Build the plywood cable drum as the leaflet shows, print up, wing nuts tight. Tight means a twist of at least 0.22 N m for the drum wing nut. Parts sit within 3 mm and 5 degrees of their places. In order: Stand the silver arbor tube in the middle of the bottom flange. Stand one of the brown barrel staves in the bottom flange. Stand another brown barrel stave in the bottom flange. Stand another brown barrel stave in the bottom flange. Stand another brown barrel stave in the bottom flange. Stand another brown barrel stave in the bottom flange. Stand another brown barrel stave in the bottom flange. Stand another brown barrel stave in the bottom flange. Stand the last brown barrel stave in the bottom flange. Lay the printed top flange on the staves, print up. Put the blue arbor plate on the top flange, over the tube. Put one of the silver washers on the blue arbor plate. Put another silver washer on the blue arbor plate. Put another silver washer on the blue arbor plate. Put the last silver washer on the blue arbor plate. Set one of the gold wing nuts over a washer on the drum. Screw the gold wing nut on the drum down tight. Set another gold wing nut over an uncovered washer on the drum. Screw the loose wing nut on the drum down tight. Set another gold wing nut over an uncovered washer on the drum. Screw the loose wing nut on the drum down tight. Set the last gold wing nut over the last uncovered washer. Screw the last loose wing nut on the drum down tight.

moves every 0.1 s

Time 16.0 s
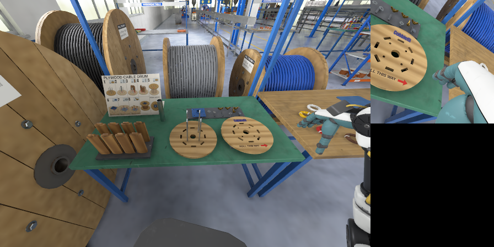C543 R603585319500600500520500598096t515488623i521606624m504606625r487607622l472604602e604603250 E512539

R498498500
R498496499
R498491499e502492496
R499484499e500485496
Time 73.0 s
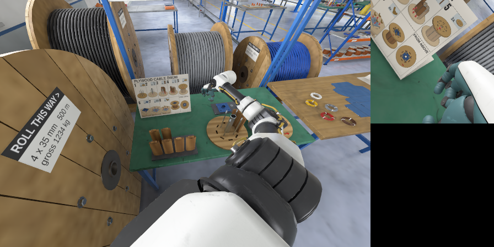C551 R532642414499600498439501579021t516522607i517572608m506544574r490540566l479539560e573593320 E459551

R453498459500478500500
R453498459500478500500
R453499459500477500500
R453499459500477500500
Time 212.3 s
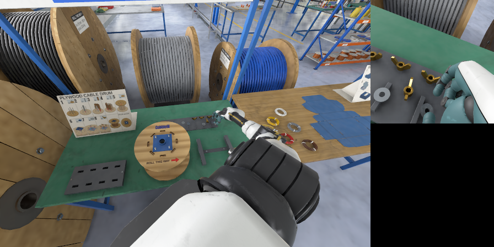C551 R552687403463593497485498599015t517526606i517568608m506543574r490540566l479540559e574605309 E459551

hold
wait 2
R499497498
R499496498
R499496498
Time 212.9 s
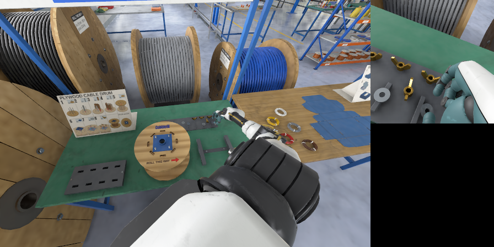C551 R552687403463593497486498599015t517526606i517568608m506543574r490540566l479540559e575605309 E459551

hold
hold
hold
R498500498
R497503498
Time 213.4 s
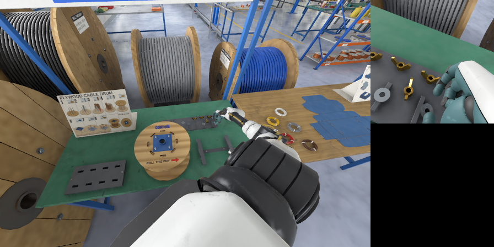C551 R552687402463593497486498599015t517526606i517568608m506543574r490540566l479540559e575605309 E459551

R497507498
R498509499
R498509499
R498507498
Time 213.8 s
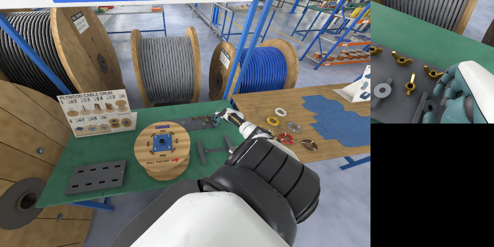C551 R552691402463593497486498599015t517526606i517568608m506543574r490540566l479540559e570608310 E459551

R499504498
R499501499
hold
hold
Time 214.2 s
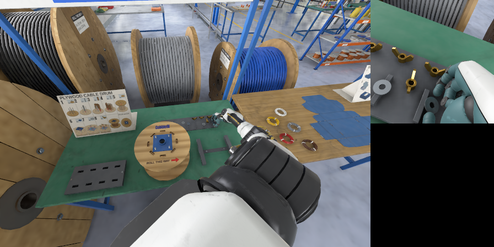C551 R552693403463593497485498599015t517526606i517568608m506543574r490540566l479540559e568608311 E459551

hold
Rt500505500i501495500
hold
Ri501495500
Rt500498500i500499499
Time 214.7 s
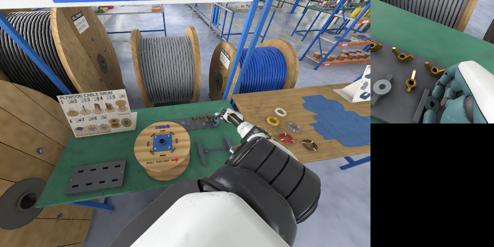C551 R552693403463593497486498599010t518529606i518565608m506543574r490540566l479540559e568608311 E459551

Rt500500499i500497498m500500498r500500499l500500499
Rt500502499i500496498m500500497r500500497l500500497
R498498498m500500497l501500497
Rt500504499m500500497r500500497
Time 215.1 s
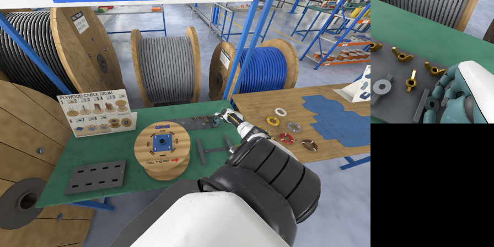C551 R552693402463593497486498599009t517529606i518563607m506543571r490540563l479540557e568608311 E459551

Rm500500497r500500497l501501498
Rm500500497l500500498
Rt500502499m500500497r500500497l500500498
Rm500500497r500500497l500500498
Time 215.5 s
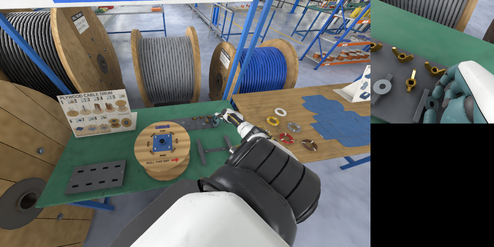C551 R552693403463593497486498599009t518530606i518564607m506543567r490540560l479540554e569608311 E459551

R498498499
R498496499m500501498r500501498l500501498
R498493499t500502499i501495499
R498489498t500501500i500497500r499502500l500501500
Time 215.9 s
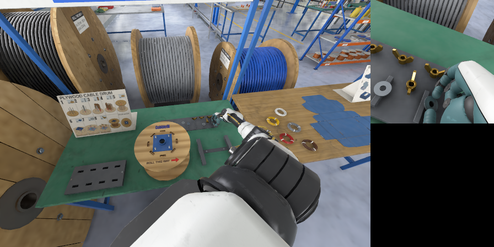C551 R552692402463593497486498599008t518530606i518563608m506544565r490541558l479541552e569608310 E459551

R495484496500498499500m500500501l500500501
R490479493500496498500m500500502r500500502
R481475489501493497500l500499502
R472472484501490497500m500500502
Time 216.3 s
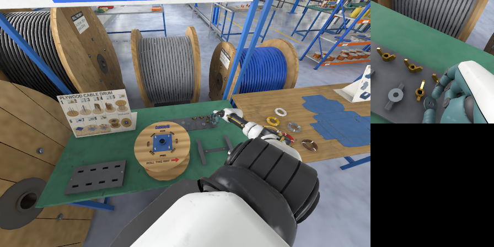C551 R546684399466594495478498598008t518530606i518563608m506544567r490541560l478540554e577605307 E459551

R463470478501487496500
R458469475501486495500
R456470473501485495500i501497498
R455469472502485495500t500502499i501496498m500500499l501500499
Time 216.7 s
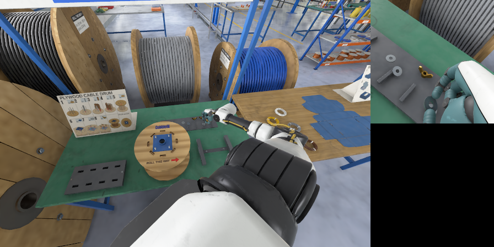C551 R530672389475596491458498591008t518530606i518563608m506544568r490541560l478540555e585598304 E459551

R457469472502485495500m500500498r500501499
R457468472502485495500r499501498l500501498
R457468471502484495500m500500498
R458469470502485496500
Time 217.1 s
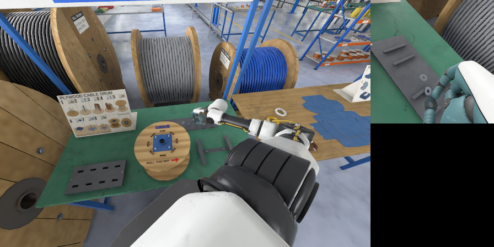C551 R513659377485598490439499579008t518530606i518563608m506544565r490542558l478541553e588593305 E459551

R458469469503485496500
R459470469503484496500
R458473467504484496500
R458477465504484496500
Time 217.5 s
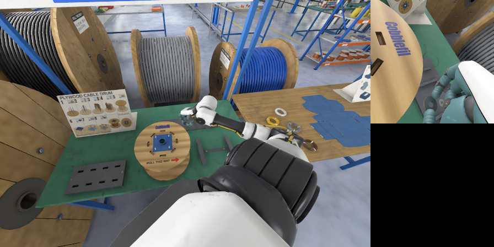C551 R496648364493599493423499564008t518530606i518563608m506544565r489542558l478541553e584600304 E459551

R458483464504484496500
R459488464504484496500
R462492466503485497500
R468495470503488497500t500501499i500497499m500500501
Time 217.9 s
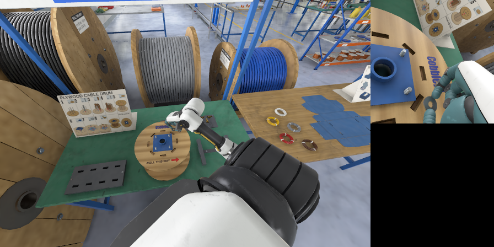C551 R481643350499600498411500545008t518530606i518563608m506544565r489542558l478541553e561624293 E459551

R477498477502491498500r500500501l501499501
R486500485501494499500m500500502r500500502
R493500492l501499502
hold
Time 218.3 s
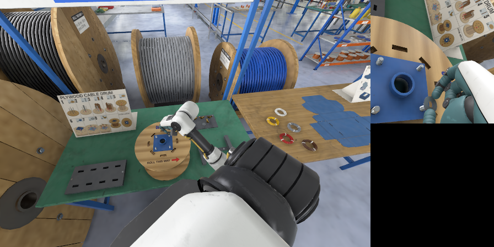C551 R476643344500600500408500539008t518530606i518563608m506544567r490542560l479540554e546632286 E459551

hold
hold
hold
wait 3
R499500500
